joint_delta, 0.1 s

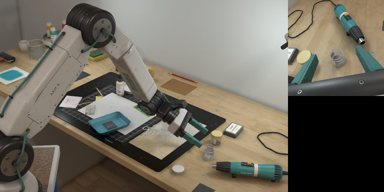R joints -39 43 108 -97 51 -35, 857 253 85, 80 -34 -50, -39 -92 0, 81. Camera 549 -1009 981, 7 87 -49, 100 -7 1

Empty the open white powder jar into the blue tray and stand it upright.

R501505498497500505500
